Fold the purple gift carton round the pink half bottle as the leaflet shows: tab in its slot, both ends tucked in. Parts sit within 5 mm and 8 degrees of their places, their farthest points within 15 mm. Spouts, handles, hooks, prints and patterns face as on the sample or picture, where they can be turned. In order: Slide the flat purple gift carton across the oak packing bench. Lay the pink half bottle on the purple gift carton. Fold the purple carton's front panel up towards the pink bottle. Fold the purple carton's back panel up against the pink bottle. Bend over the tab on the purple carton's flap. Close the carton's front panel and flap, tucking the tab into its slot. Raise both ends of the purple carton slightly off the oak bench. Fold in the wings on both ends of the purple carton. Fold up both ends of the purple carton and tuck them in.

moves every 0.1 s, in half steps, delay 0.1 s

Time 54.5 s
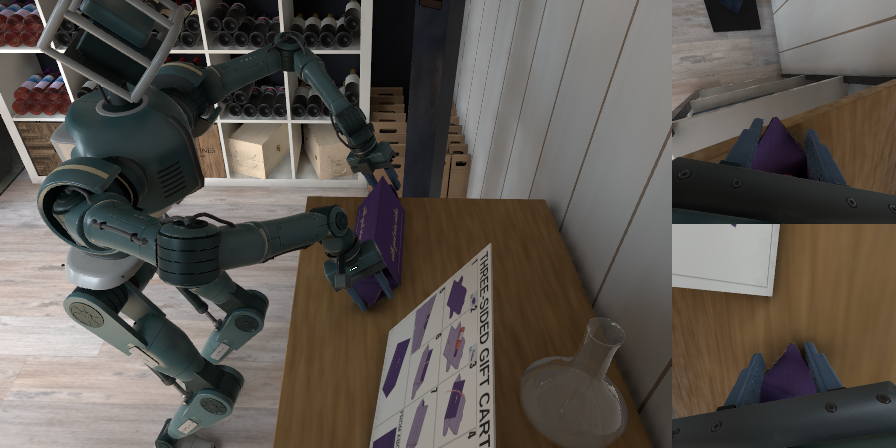C540 R519704430546589491412543480048e447626384 L533704528547588497579456457050e468636591

R498502504489480494500 L496500498511520495497
R498502502490482499497 L496502498510518499500
R498500504490484501500 L496502498508516499497
R501496504487486490497 L499498496506514487500
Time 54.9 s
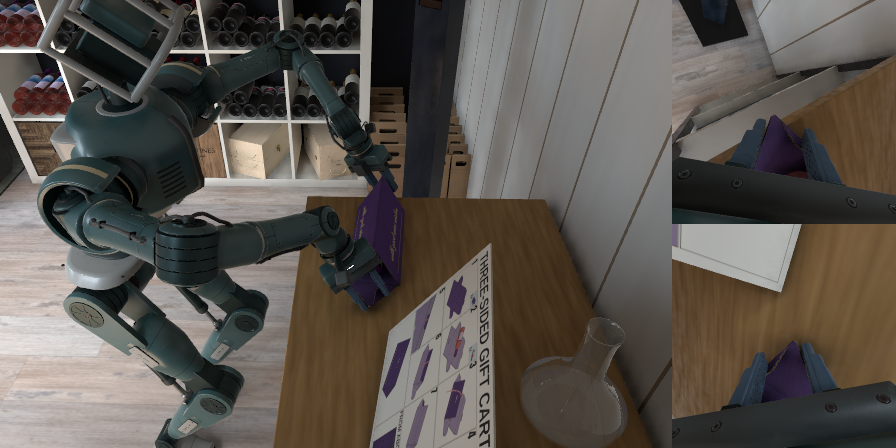C540 R518704430550586491418544463042e447626383 L532704527550586496570457443045e468636591

R503492508490486481500 L501492492503514476500
R504486513501488494500 L501488490499512492500
R502486514512494518500 L500484488496508516500
R502486514520498529500 L500484486490502529500
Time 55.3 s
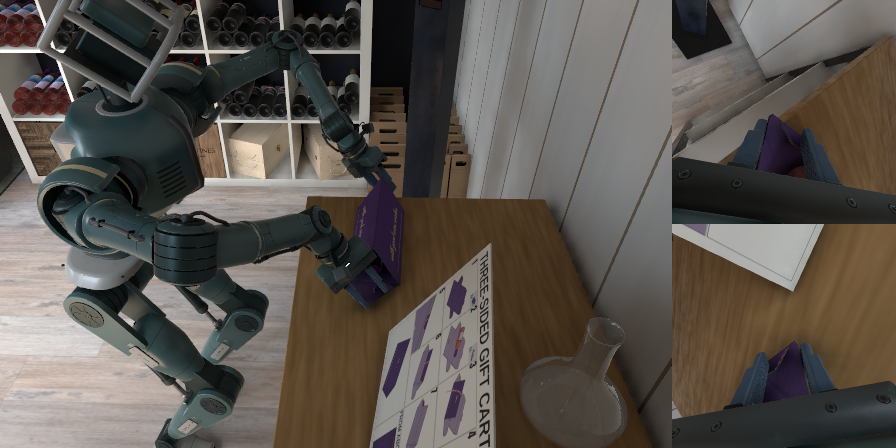C540 R518703432557582491425547453040e447625383 L532703526557582494560453435042e466636593

R502490514526500530500 L500488486485500534500
R502492514527504528503 L498490486482498534500
R500494514527506528500 L498492486482494534500
R500494516527508528500 L496494485482492534500
